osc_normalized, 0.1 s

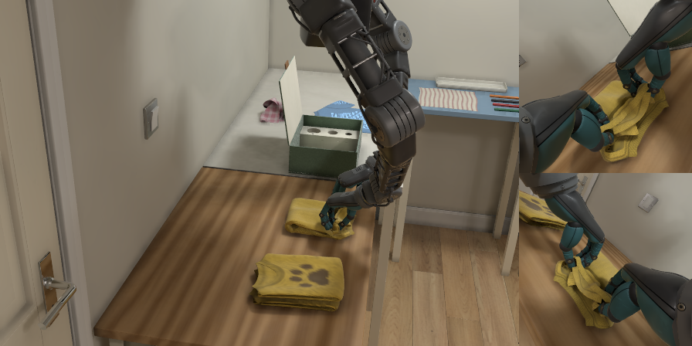R -68 -37 29, 17 6 -98, 93 33 18, 2, tips 16 42 123, 21 59 125, 4 58 125, -13 54 121. L -47 72 29, 16 -8 -98, -90 40 -18, 8, tips 16 -37 124, 21 -60 125, 4 -60 125, -12 -60 122. Base. Camera -72 1683 965, 14 -89 -44, -99 -16 2

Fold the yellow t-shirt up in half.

[0.000, 0.000, 0.000, 0.000, 0.000, 0.000, 0.90, 0.000, -0.045, 0.013, 0.006, 0.025, 0.006, -0.003, 0.020, 0.004, 0.000, 0.013, 0.000, -0.006, 0.003, 0.002, 0.000, 0.000, 0.000, 0.51, 0.000, 0.000, 0.000, -0.001, -0.008, 0.003, 0.000, 0.000, 0.000, 0.000, -0.013, 0.000, 0.000, 0.000, 0.000]
